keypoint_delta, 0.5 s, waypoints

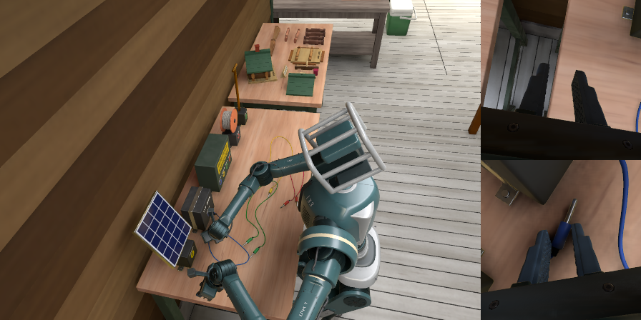R -243 1282 875, -28 83 48, 86 0 50, 24. L -249 1187 577, -51 85 13, 26 1 97, 27. Base. Camera 1298, -6 69 72, 100 9 0

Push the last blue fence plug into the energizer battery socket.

R498502500521501511479501487 L499501500500499500500499500 B501500500
